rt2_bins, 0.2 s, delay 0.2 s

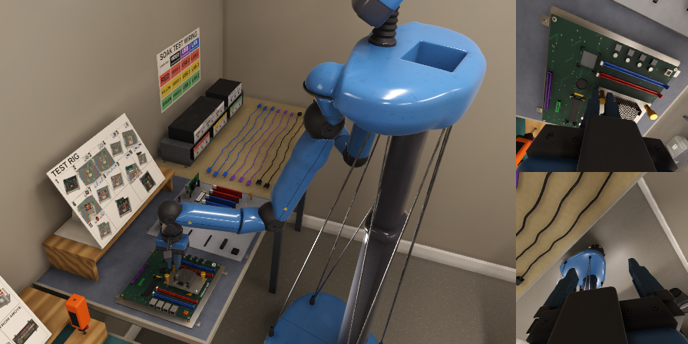R 360 -411 95, 0 0 -100, -29 -96 0, 94. L 406 509 65, 0 0 -100, -92 -40 0, 13. Base. Camera -344 1247 1178, 42 -70 -58, -83 -55 5

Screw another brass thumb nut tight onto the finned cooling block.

0 128 128 128 128 128 128 0 128 128 128 130 127 41 255 128 128 128
